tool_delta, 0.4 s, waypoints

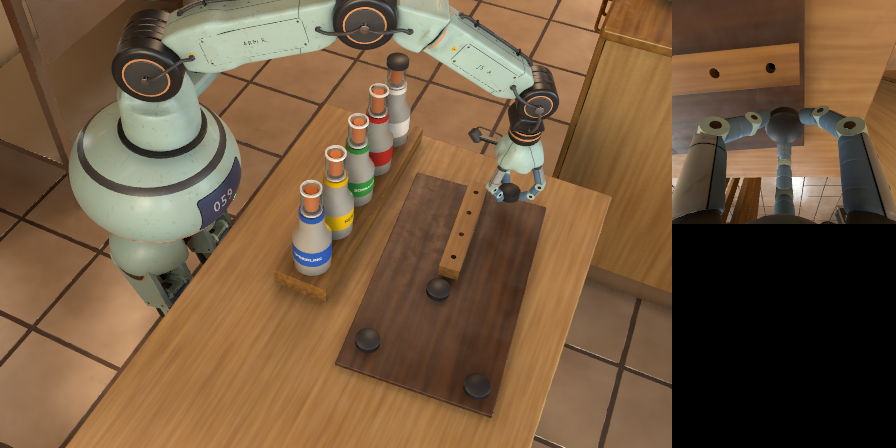R 363 1085 1019, 1 100 0, 83 -1 56, 37, tips 0 -26 145, 24 13 145, -23 14 146. Base. Camera 1145, 1 76 65, 100 -1 0

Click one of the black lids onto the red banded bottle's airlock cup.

R550462419500501501486t500528486i464481476m535479475 B500500500
